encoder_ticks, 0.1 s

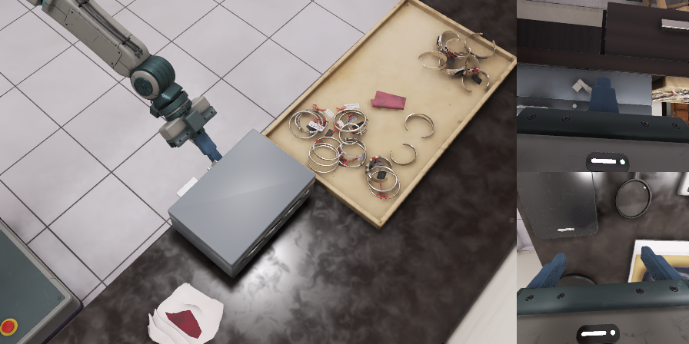R joints 44 0 61 0 -104 0, 724 -239 171, 0 0 -100, 0 100 0, 110. L joints -19 50 80 76 -16 -27, 476 620 34, 77 1 -64, -1 100 0, 0. Torso joints 863. Camera 918 251 1029, -31 36 -88, 74 67 1
2545,2049,2739,2048,861,2047,110,1827,2615,2958,2908,1871,1742,0,863

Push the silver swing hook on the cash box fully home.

2545,2049,2738,2049,861,2047,110,1812,2629,2992,2833,1873,1836,0,863
